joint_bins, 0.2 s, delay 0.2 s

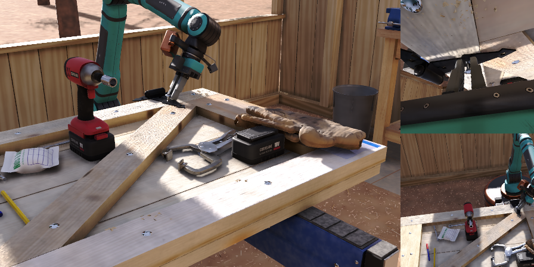R joints 0 17 88 -33 79 101, 817 -118 900, -3 -54 -84, 100 -6 0, 12. Camera 1966 -897 1292, -74 57 -35, 61 79 -2

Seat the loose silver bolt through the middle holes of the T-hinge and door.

135 127 126 155 126 113 29
